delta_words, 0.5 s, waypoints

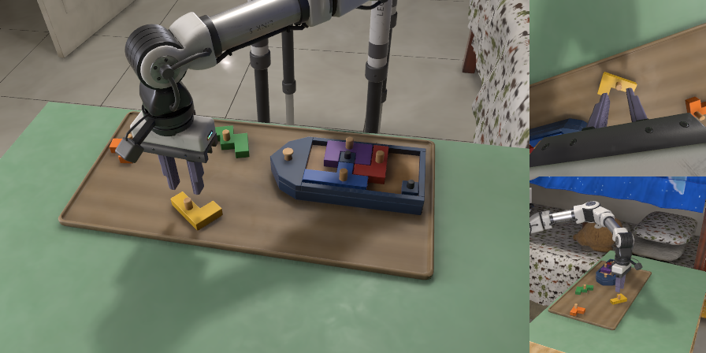R -159 576 583, 0 100 -1, -95 0 31, 31. Camera 654, -4 70 71, 100 6 0

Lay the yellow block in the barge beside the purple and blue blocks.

R left 4 down 34 near 2 tipaway 0
